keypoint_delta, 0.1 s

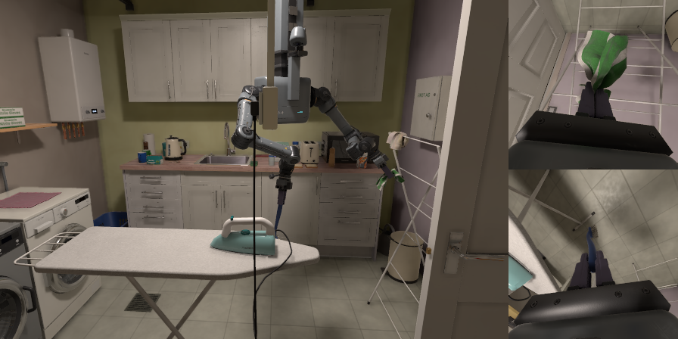R 144 539 1511, -14 96 -23, 49 27 83, 14. L 732 397 1541, 62 77 -18, 28 0 96, 6. Base. Camera 1497, 0 23 97, 100 0 0

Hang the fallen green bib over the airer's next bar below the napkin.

R500499500507504511493496488 L500499500499501496502501504
